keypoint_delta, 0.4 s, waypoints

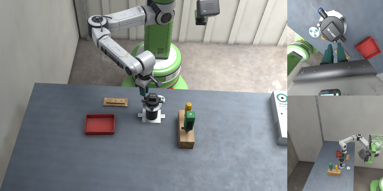R 26 1312 1063, -1 100 0, -53 -1 -85, 17. Base. Camera 2344, 1 78 62, 100 -2 0

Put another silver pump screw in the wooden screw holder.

R501520499500500501500501501 B500500500
